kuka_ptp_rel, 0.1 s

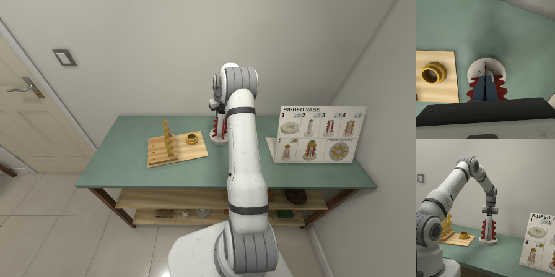R joints 15 47 72 0 60 162, 700 -171 931, 1 0 -100, 5 -100 0, 3. Torso joints 492. Camera 0 125 1525, 66 -22 -71, -31 -95 0

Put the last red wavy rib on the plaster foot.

PTP_REL {A1 -0.02, A2 0.00, A3 -0.09, A4 -0.07, A5 0.12, A6 0.05}
GRIP(17.5)
